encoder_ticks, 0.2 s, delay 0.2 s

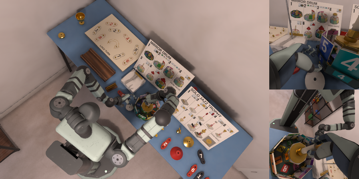R joints 124 11 2 82 -42 -64 -102, 473 -159 199, 0 0 -100, -64 77 0, 15, tips 12 25 104, 20 53 105, 5 53 105, -8 35 49. L joints 73 20 45 106 -38 53 -34, 454 -55 54, 21 -79 -58, -97 -26 0, 37, tips 12 -14 104, 20 -64 105, 5 -64 105, -8 -34 55. Torso joints 764. Base. Camera 20 -217 1586, 32 13 -94, 59 -80 9
3458,2174,2072,2976,1575,1320,890,15,12,25,104,20,53,105,5,53,105,-8,35,49,2881,2276,2557,3253,1618,2648,1661,37,12,-14,104,20,-64,105,5,-64,105,-8,-34,55,764,0,0,2048

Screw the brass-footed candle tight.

3597,2246,2045,3248,1725,1735,1163,0,14,36,101,19,47,104,4,48,103,-8,36,47,2880,2274,2560,3250,1623,2648,1665,36,15,-15,105,20,-62,105,5,-64,105,-8,-34,56,764,0,0,2048
